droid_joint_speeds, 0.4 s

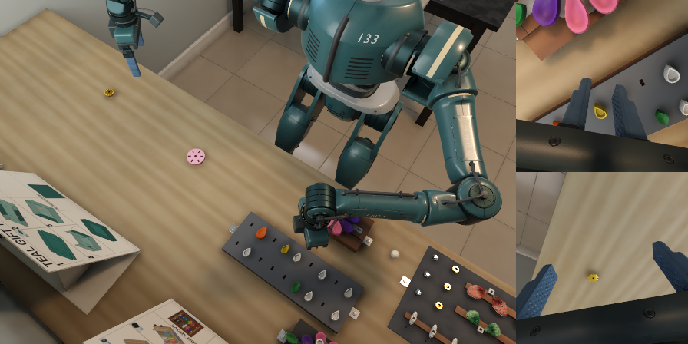R joints 121 90 -107 105 -86 103 -115, 360 -481 216, 1 0 -100, 76 65 1, 110. L joints 76 40 -83 99 79 -89 12, 467 171 68, 0 0 -100, 72 70 0, 26. Torso joints 370. Base. Camera 806 255 962, -40 -29 -87, -59 81 1

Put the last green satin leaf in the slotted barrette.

[0.00, 0.00, 0.00, 0.00, 0.00, 0.00, 0.00, 0.00, 0.02, -0.29, 0.14, -0.98, -0.03, -0.01, 0.68, 0.77, 0.000, 0.000, 0.000, 0.000]
